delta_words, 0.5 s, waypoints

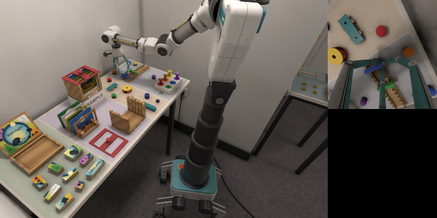R -265 768 1184, 9 99 -6, 7 6 100, 29, tips 0 -21 199, 17 10 199, -19 11 199. Base. Camera 1595, 3 68 74, 100 -4 0

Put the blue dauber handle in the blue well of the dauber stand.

R away 1 close 23t500506500i496497500m506496500 B500500500
